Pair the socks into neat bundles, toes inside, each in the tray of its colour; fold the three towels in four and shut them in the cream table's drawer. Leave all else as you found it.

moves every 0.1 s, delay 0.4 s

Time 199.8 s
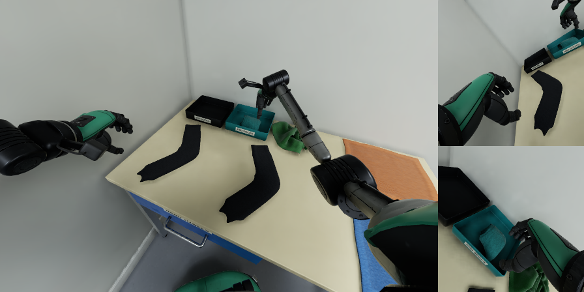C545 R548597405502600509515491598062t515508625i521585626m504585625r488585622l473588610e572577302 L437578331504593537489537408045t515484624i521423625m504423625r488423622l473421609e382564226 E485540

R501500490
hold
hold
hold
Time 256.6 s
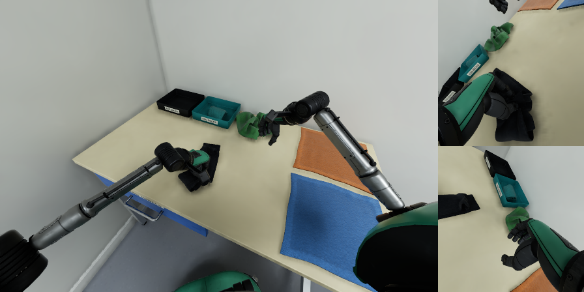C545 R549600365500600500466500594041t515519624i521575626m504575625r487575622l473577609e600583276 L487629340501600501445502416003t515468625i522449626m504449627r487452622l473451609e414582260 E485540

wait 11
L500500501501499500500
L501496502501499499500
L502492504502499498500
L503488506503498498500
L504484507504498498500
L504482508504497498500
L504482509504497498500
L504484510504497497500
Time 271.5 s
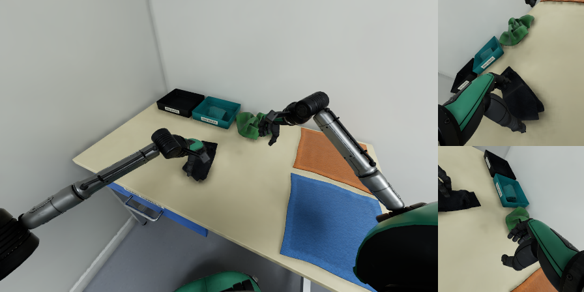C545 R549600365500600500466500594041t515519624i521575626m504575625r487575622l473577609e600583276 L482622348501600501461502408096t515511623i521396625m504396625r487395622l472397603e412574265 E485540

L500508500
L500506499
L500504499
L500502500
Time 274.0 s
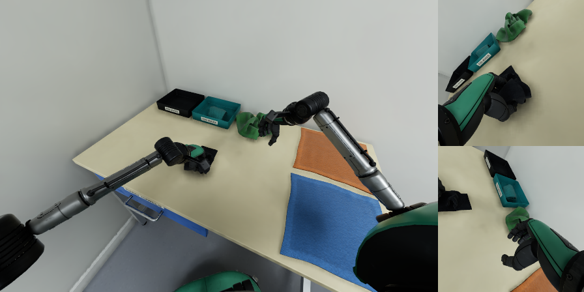C545 R549600365500600500466500594041t515519624i521575626m504575625r487575622l473577609e600583276 L482629348501600502461502408013t516462621i520434624m504433623r487433622l473431609e413577264 E485540

Lt500497500i500505499m501503500r500504500
Lt500497499r500504500l500502500
L500499500t500498500i500504500
Lt499499500i500503500m500501500
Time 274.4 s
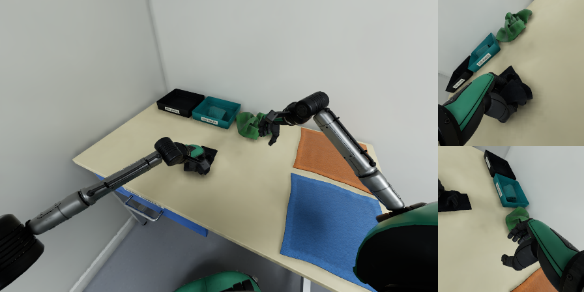C545 R549600365500600500466500594041t515519624i521575626m504575625r487575622l473577609e600583276 L482629348501600502461502408016t516466623i521435625m504435625r487436622l473436609e413577264 E485540

hold
Lr500502499l500501500
Lt499497499
hold
Lt499498499i500502499
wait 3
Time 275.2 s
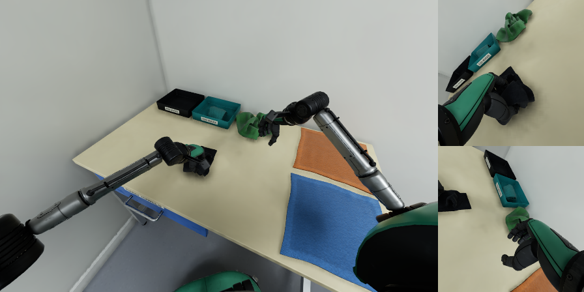C545 R549600365500600500466500594041t515519624i521575626m504575625r487575622l473577609e600583276 L482629348501600502461502408021t516472624i521435626m504436625r487440622l472439609e413576264 E485540

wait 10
L500496500
L500493500
L500488500
L500485500
L500480501
L501478501
L501477502
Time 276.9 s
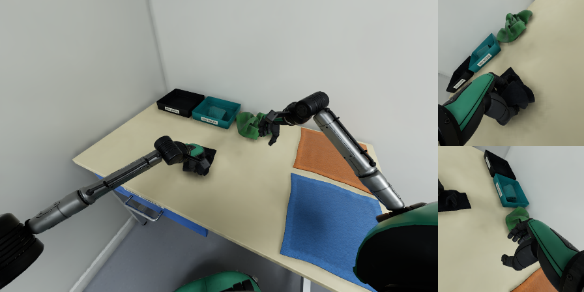C545 R549600365500600500466500594041t515519624i521575626m504575625r487575622l473577609e600583276 L482628348501600502461502408022t515473624i521435625m504436625r487440622l472440609e413576264 E485540

L501478502e498490506
L501478502e498489506
L501478503e498490506
L502478504501500500500
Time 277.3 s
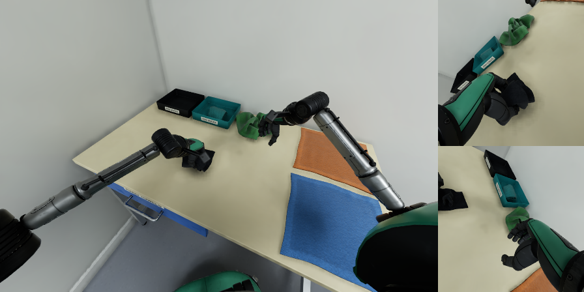C545 R549600365500600500466500594041t515519624i521575626m504575625r487575622l473577609e600583276 L482621348501600502461502408022t515473624i521435625m504436625r487440622l472440609e412574266 E485540

L502479504
L502478505501500500500
L501478507501500499500
L502479508
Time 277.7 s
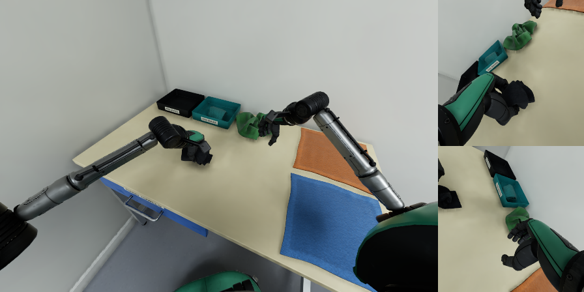C545 R549600365500600500466500594041t515519624i521575626m504575625r487575622l473577609e600583276 L482612349501600502461502408022t515473624i521435625m504436625r487440622l472440609e411570268 E485540

L502480508501500499500
L502481508
L501484507501500500500
L501487506
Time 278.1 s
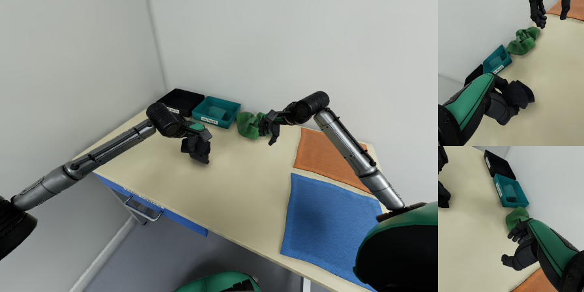C545 R549600365500600500466500594041t515519624i521575626m504575625r487575622l473577609e600583276 L483603351501600503461503408022t515473624i521435625m504436625r487440622l472440609e412567270 E485540

L501491504t500497500
L500495502
hold
L500499500
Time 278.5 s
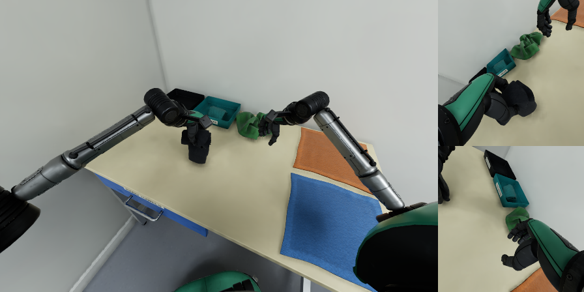C545 R549600365500600500466500594041t515519624i521575626m504575625r487575622l473577609e600583276 L484596355502600504461505408022t515473624i521435625m504436625r487440622l472440609e413564273 E485540

hold
hold
hold
hold
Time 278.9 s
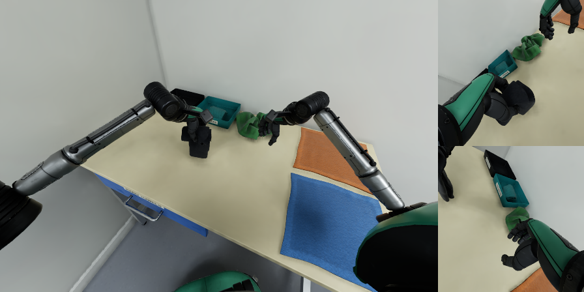C545 R549600365500600500466500594041t515519624i521575626m504575625r487575622l473577609e600583276 L484594356501600504461505408022t516473625i521435625m504436625r487440622l472440609e414563274 E485540

hold
hold
hold
hold
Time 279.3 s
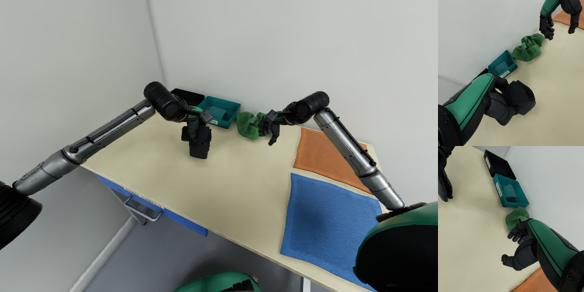C545 R549600365500600500466500594041t515519624i521575626m504575625r487575622l473577609e600583276 L484593356502600505461505408022t516473625i521435625m504436625r487440622l472440609e414563274 E485540

hold
hold
hold
hold
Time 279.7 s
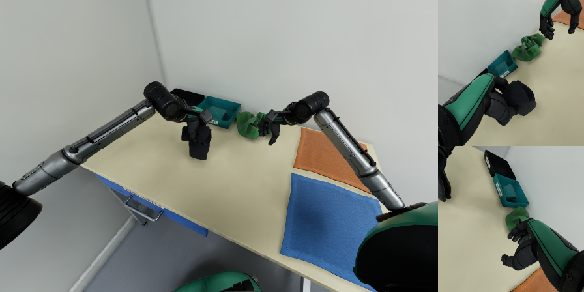C545 R549600365500600500466500594041t515519624i521575626m504575625r487575622l473577609e600583276 L484593356502600505461505408022t516473625i521435625m504436625r487440622l472440609e414563274 E485540

hold
hold
hold
B501501498
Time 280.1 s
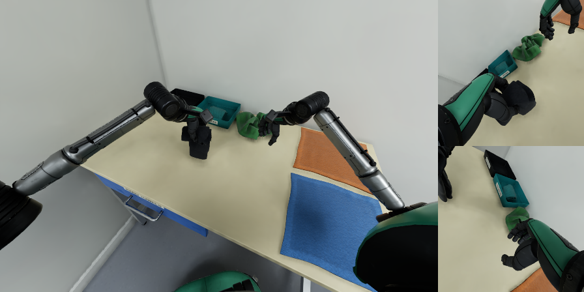C545 R549600365500600500466500594041t515519624i521575626m504575625r487575622l473577609e600583276 L484593356502600505461505408022t516473625i521435625m504436625r487440622l472440609e414563274 E485540

B501502496
B501504493
B501505491
B502506489
B502506487
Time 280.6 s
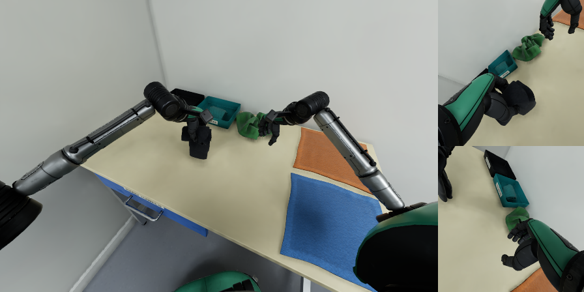C545 R549600365500600500466500594041t515519624i521575626m504575625r487575622l473577609e600583276 L484593356502600505461505408022t516473625i521435625m504436625r487440622l472440609e414563274 E485540

B502507485
B503508483
B503509482
B503509482
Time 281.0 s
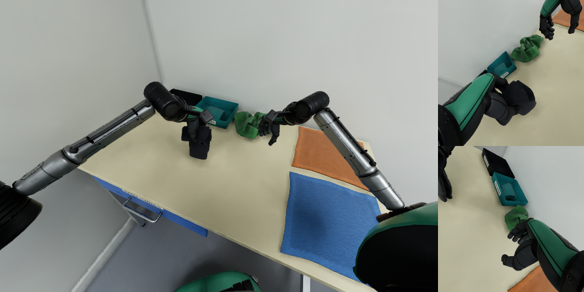C545 R549600365500600500466500594041t515519624i521575626m504575625r487575622l473577609e600583276 L484593356502600505461505408022t516473625i521435625m504436625r487440622l472440609e414563274 E485540

B503509482
B503508482
B503508482
B502508483
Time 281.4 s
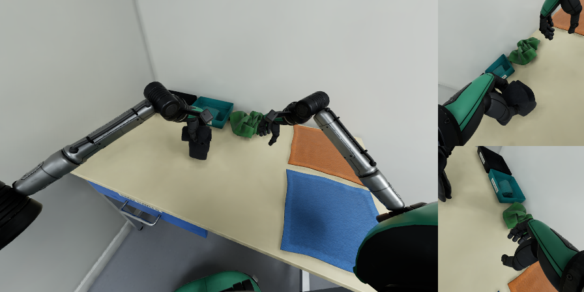C545 R549600365500600500466500594041t515519624i521575626m504575625r487575622l473577609e600583276 L484593356501600505461505408022t516473625i521435625m504436625r487440622l472440609e414563274 E485540

B502508484
B502507486
B502506487
B502505489
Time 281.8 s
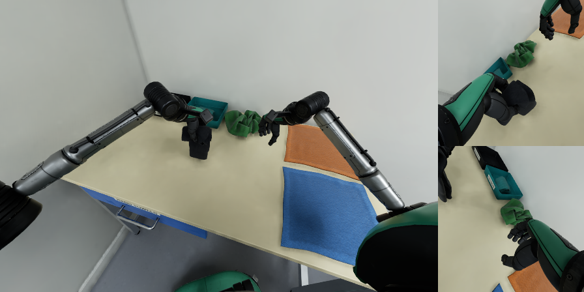C545 R549600365500600500466500594041t515519624i521575626m504575625r487575622l473577609e601583276 L484593356502600505461505408022t516473625i521435625m504436625r487440622l472440609e414563274 E485540

B501504492
B501503495
B500502497
hold
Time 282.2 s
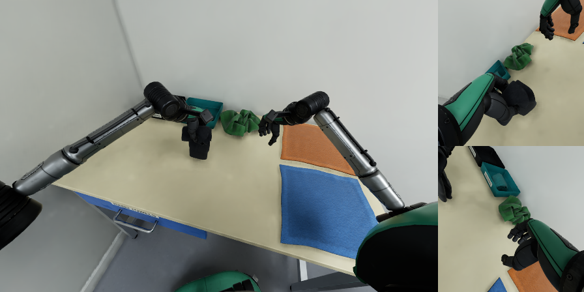C545 R549600365500600500466500594041t515519624i521575626m504575625r487575622l473577609e601583276 L484593356502600505461505408022t516473625i521435625m504436625r487440622l472440609e414563274 E485540

B500501497
B501502495
B502504492
B502505490
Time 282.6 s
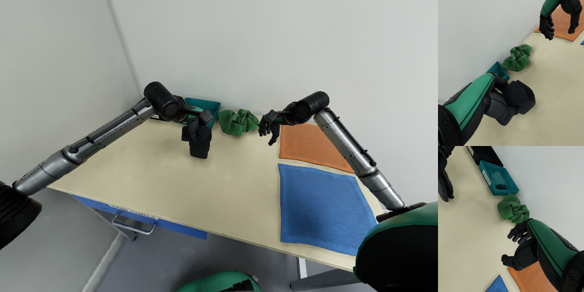C545 R549600365500600500466500594041t515519624i521575626m504575625r487575622l473577609e600583276 L484593356502600505461505408022t516473625i521435625m504436625r487440622l472440609e414563274 E485540

B502506488
B502507486
B502508484
B503508483
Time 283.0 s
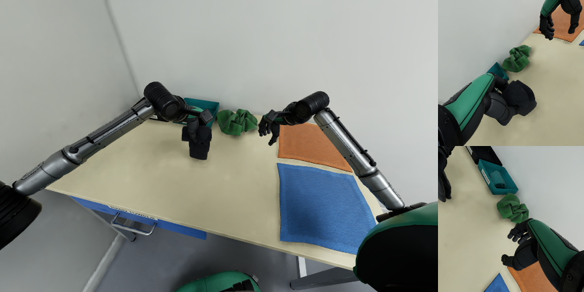C545 R549600365500600500466500594041t515519624i521575626m504575625r487575622l473577609e600583276 L484593356501600505461505408022t516473625i521435625m504436625r487440622l472440609e414563274 E485540

B503508482
B503508482
B503509482
B503509482
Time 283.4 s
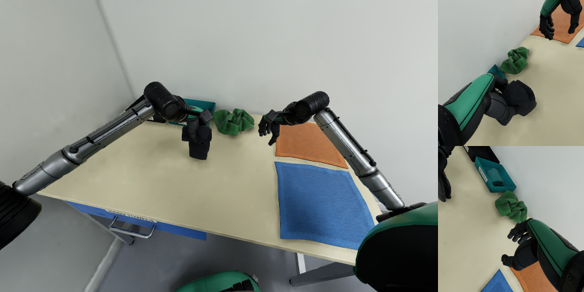C545 R549600365500600500466500594041t515519624i521575626m504575625r487575622l473577609e600583276 L484593356502600505461505408022t516473625i521435625m504436625r487440622l472440609e414563274 E485540

B503508483
B502507484
B502507486
B502506488
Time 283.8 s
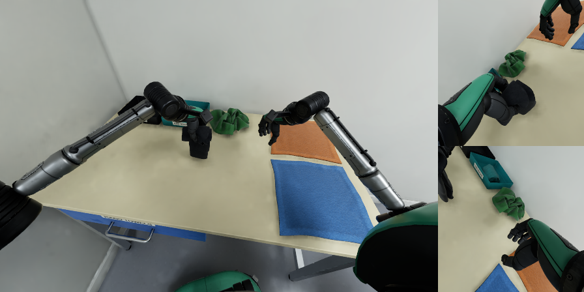C545 R549600364500600500466500594041t515519624i521575626m504575625r487575622l473577609e600583276 L484594356502600505461505408022t516473625i521435625m504436625r487440622l472440609e414563274 E485540

B502505490
B501503493
B500502495
hold
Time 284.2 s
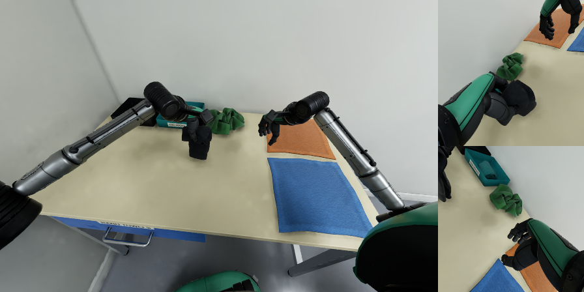C545 R549600364500600500466500594041t515519624i521575626m504575625r487575622l473577609e600583276 L484594356502600505461505408022t516473625i521435625m504436625r487440622l472440609e414563274 E485540

B500501498
B501502497
B501503494
B502505491
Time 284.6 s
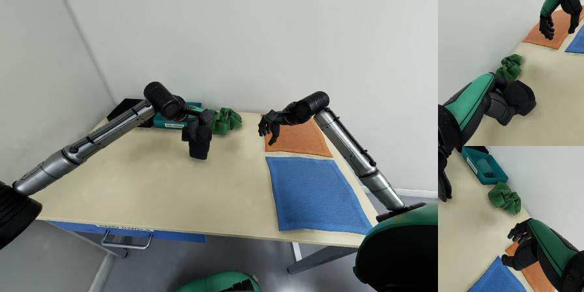C545 R549600364500600500466500594041t515519624i521575626m504575625r487575622l473577609e601583276 L484594356502600505461505408022t516473625i521435625m504436625r487440622l472440609e414563274 E485540

B502506489
B502507487
B502507485
B502508483
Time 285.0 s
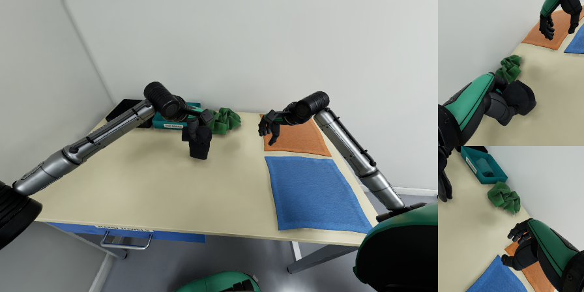C545 R549600365500600500466500594041t515519624i521575626m504575625r487575622l473577609e600583276 L484593356501600505461505408022t516473625i521435625m504436625r487440622l472440609e414563274 E485540

B503508482
B503508482
B503509482
B503509482
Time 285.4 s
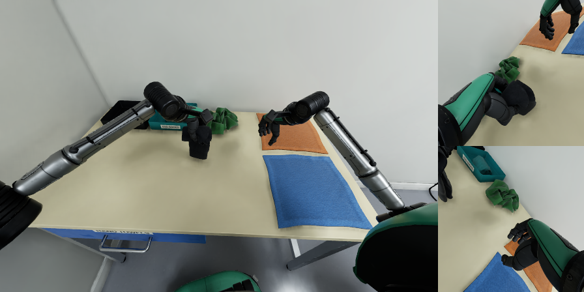C545 R549600365500600500466500594041t515519624i521575626m504575625r487575622l473577609e600583276 L484593356502600505461505408022t516473625i521435625m504436625r487440622l472440609e414563274 E485540

B503509482
B503508484
B502507485
B502506487
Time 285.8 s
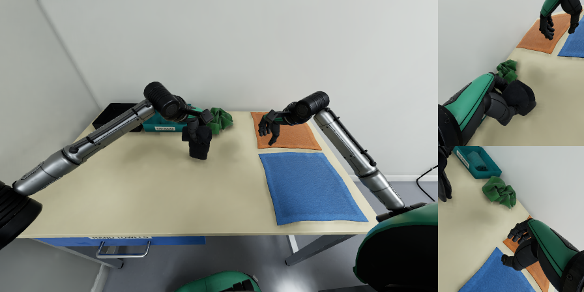C545 R549600365500600500466500594041t515519624i521575626m504575625r487575622l473577609e600583276 L484594356502600505461505408022t516473625i521435625m504436625r487440622l472440609e414563274 E485540

B501505488
B501504491
B501503494
B501502497
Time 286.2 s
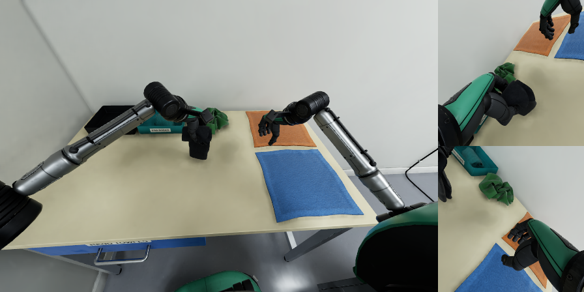C545 R549600365500600500466500594041t515519624i521575626m504575625r487575622l473577609e601583276 L484593356502600505461505408022t516473625i521435625m504436625r487440622l472440609e414563274 E485540

hold
B500501498
B501502495
B501504492
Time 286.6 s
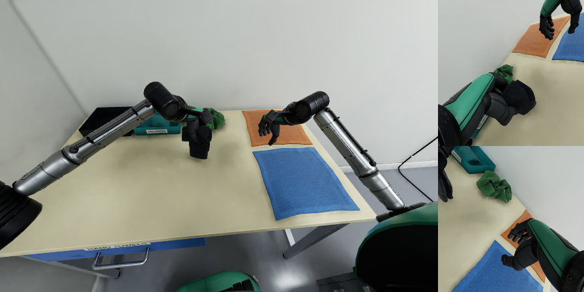C545 R549600365500600500466500594041t515519624i521575626m504575625r487575622l473577609e600583276 L484593356502600505461505408022t516473625i521435625m504436625r487440622l472440609e414563274 E485540

B502505490
B502506488
B502507486
B502508484
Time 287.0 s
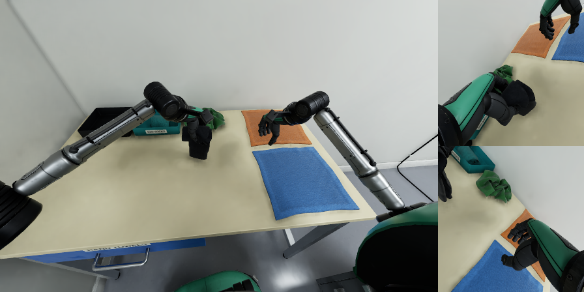C545 R549600365500600500466500594041t515519624i521575626m504575625r487575622l473577609e600583276 L484593356501600505461505408022t516473625i521435625m504436625r487440622l472440609e414563274 E485540

B502508483
B503508482
B503509482
B503509482
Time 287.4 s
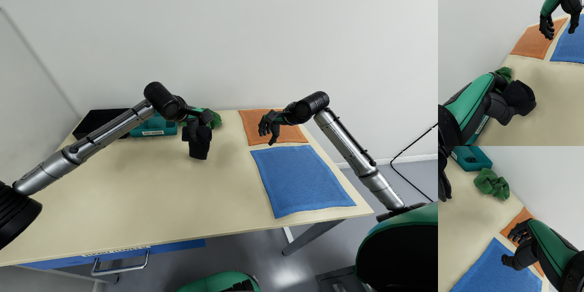C545 R549600364500600500466500594041t515519624i521575626m504575625r487575622l473577609e600583276 L484594356502600505461505408022t516473625i521435625m504436625r487440622l472440609e414563274 E485540

B503509482
B503508483
B503507484
B502506486
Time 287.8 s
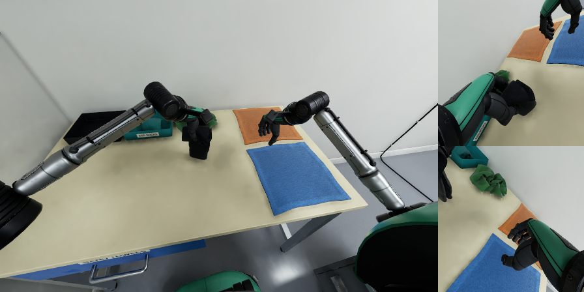C545 R549600365500600500466500594041t515519624i521575626m504575625r487575622l473577609e600583276 L484593356501600505461505408022t516472625i521435625m504436625r487440622l472440609e414563274 E485540

B502506488
B501505490
B501504493
B500502495
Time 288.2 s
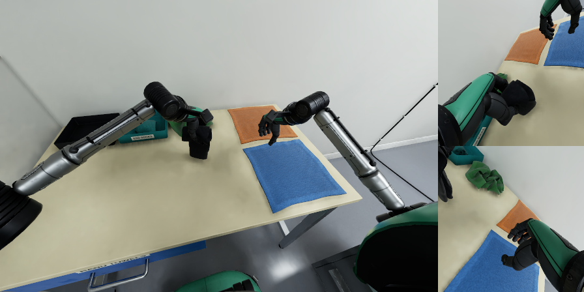C545 R549600365500600500466500594041t515519624i521575626m504575625r487575622l473577609e601583276 L484593356502600505461505408022t516472625i521435625m504436625r487440622l472440609e414563274 E485540

hold
B500501498
B501502497
B501503494
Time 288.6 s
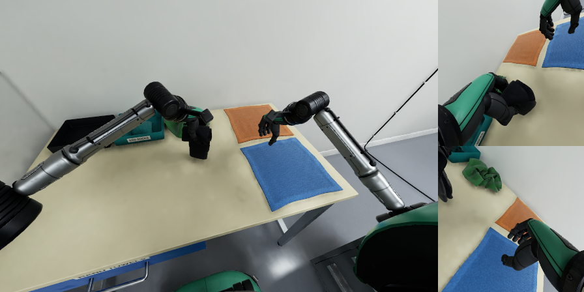C545 R549600365500600500466500594041t515519624i521575626m504575625r487575622l473577609e601583276 L484593356502600505461505408022t516472625i521435625m504436625r487440622l472440609e414563274 E485540

B502504491
B502505489
B502507487
B502507485
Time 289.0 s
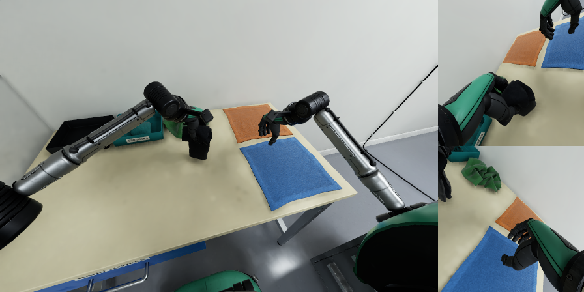C545 R549600365500600500466500594041t515519624i521575626m504575625r487575622l473577609e600583276 L484593356501600505461505408022t516472625i521435625m504436625r487440622l472440609e414563274 E485540

B503508483
B503508482
B503509482
B503509482
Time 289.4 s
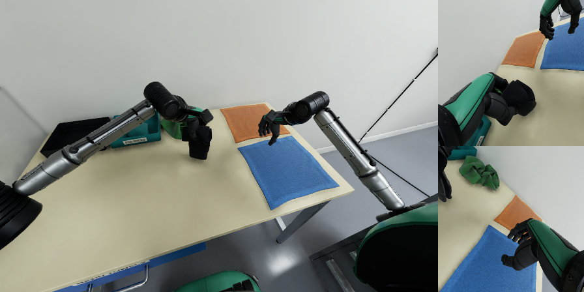C545 R549600364500600500466500594041t515519624i521575626m504575625r487575622l473577609e600583276 L484594356502600505461505408022t516472625i521435625m504436625r487440622l472440609e414563274 E485540

B503509482
B502508483
B502508484
B502507485
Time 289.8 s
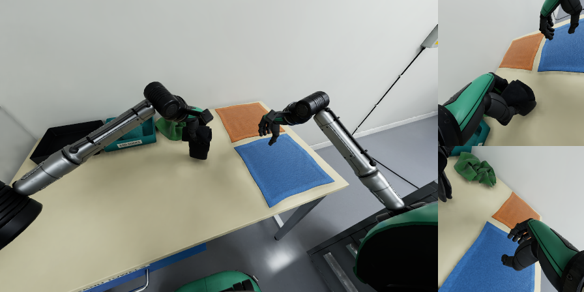C545 R549600364500600500466500594041t515519624i521575626m504575625r487575622l473577609e600583276 L484594356502600505461505408022t516472625i521435625m504436625r487440622l472440609e414563274 E485540

B502507486
B502505488
B502505491
B501503494
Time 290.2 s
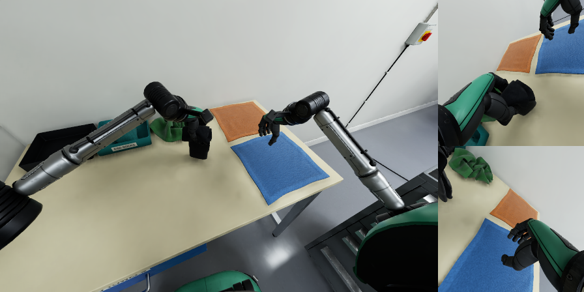C545 R549600365500600500466500594041t515519624i521575626m504575625r487575622l473577609e601583276 L484593356502600505461505408022t516472625i521435625m504436625r487440622l472440609e414563274 E485540

B500502496
hold
B501501497
B501503495
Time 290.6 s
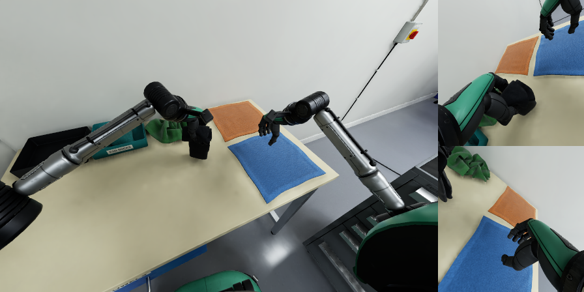C545 R549600365500600500466500594041t515519624i521575626m504575625r487575622l473577609e601583276 L484593356502600505461505408022t516472625i521435625m504436625r487440622l472440609e414563274 E485540

B502505490
B502506488
B503507485
B502508484
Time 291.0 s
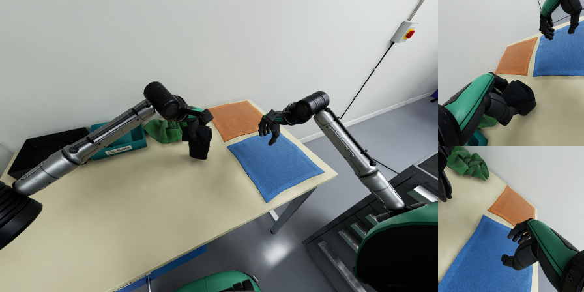C545 R549600365500600500466500594041t515519624i521575626m504575625r487575622l473577609e600583276 L484593356501600505461505408022t516472625i521435625m504436625r487440622l472440609e414563274 E485540

B502509482
B502508483
B503508483
B503507485
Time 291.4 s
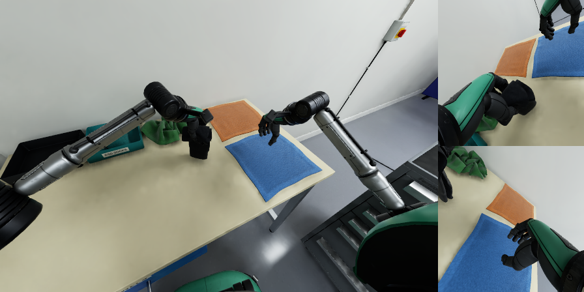C545 R549600365500600500466500594041t515519624i521575626m504575625r487575622l473577609e601583276 L484593356502600505461505408022t516472625i521435625m504436625r487440622l472440609e414563274 E485540

B502506487
B500499502
B501495511
B502491518
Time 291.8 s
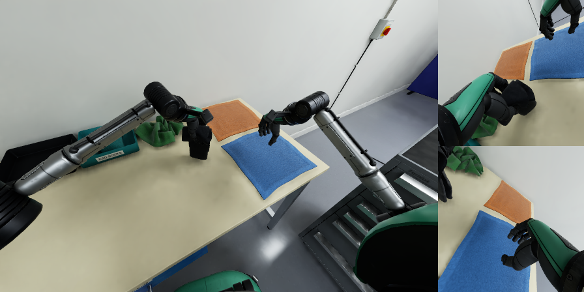C545 R549600365500600500466500594041t515519624i521575626m504575625r487575622l473577609e601583276 L484593356502600505461505408022t516472625i521435625m504436625r487440622l472440609e414563274 E485540

hold
hold
hold
hold
